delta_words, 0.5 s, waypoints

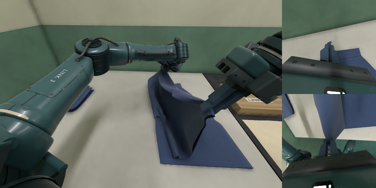R 155 188 196, -50 87 3, 86 50 -7, 10. L 123 273 610, -10 60 79, 87 43 -22, 5. Base. Head 26 37. Camera 1207, 0 60 80, 100 0 0

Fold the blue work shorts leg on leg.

R left 71 up 39 away 7 tipright 6 close 4 L left 37 up 17 away 1 tipnear 1 ccw 2 tipright 3 close 2 B500500500 E497505
